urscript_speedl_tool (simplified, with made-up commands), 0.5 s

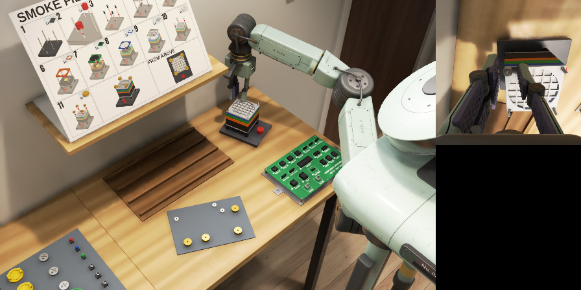R 76 1052 1262, 0 100 0, 85 -1 -53, 23. Base. Camera 1164, 0 71 70, 100 -1 0

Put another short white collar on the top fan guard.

speedl(in_tool([-0.034, 0.061, -0.070, 0.01, 0.00, -0.12]), a=5)
rq_move(205)
set_base([0.000, 0.000, 0.000])
